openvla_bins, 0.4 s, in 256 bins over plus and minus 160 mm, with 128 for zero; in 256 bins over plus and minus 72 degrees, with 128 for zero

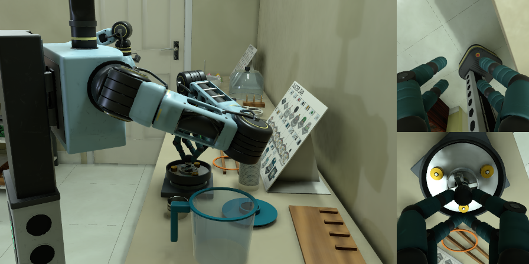R -18 69 1160, 0 94 34, -81 -20 56, 18, tips 18 -17 130, 19 18 130, -19 6 127, -19 -6 127. L -278 -156 1464, -2 95 30, 85 18 -50, 42, tips 18 29 131, 19 -29 131, -19 -29 131, -19 29 131. Base. Camera 521, 2 -95 -31

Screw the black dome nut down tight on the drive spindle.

128 128 128 128 129 128 7 128 128 128 128 128 128 128 128 128 128 128 128 128 128 128 128 128 128 97 128 128 128 128 128 128 128 128 128 128 128 128 128 128 128
